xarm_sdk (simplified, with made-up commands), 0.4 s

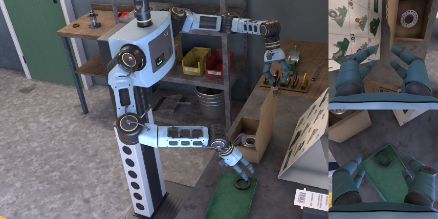R 533 -253 108, 20 38 -90, 88 -48 0, 90, tips 19 -53 131, 19 53 131, -19 53 131, -19 -54 132. L 574 175 261, 25 -30 -92, -97 -5 -25, 33, tips 19 25 131, 19 -24 131, -19 -24 131, -19 25 131. Base. Camera 908 -1330 1160, -44 71 -55, 88 45 -13
right.set_servo_cartesian([532.6, -252.9, 108.3, -179.8, -25.3, 61.2])
right.set_gripper_position(686)
right.move_thumb(18.7, -53.3, 131.2)
right.move_index(18.6, 53.1, 130.8)
right.move_middle(-18.6, 53.0, 131.0)
right.move_ring(-18.6, -53.7, 131.5)
left.set_servo_cartesian([574.3, 174.6, 261.4, -165.0, -17.9, -91.8])
left.set_gripper_position(248)
left.move_thumb(18.6, 24.6, 131.1)
left.move_index(18.6, -24.2, 131.1)
left.move_middle(-18.6, -24.2, 131.2)
left.move_ring(-18.6, 24.5, 131.4)
base.move(0.0, 0.0, 0.0)

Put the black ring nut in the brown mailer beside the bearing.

right.set_servo_cartesian([536.6, -251.7, 80.9, -180.0, -25.1, 62.7])
right.set_gripper_position(688)
right.move_thumb(18.2, -53.1, 131.2)
right.move_middle(-18.6, 53.5, 131.2)
right.move_ring(-18.6, -53.4, 131.6)
left.set_servo_cartesian([574.3, 174.8, 261.4, -165.0, -17.9, -91.8])
left.set_gripper_position(249)
left.move_thumb(18.6, 24.5, 130.3)
left.move_index(18.6, -24.1, 131.2)
left.move_middle(-18.6, -24.0, 131.2)
left.move_ring(-18.6, 24.4, 131.5)
base.move(0.1, -0.1, 0.0)
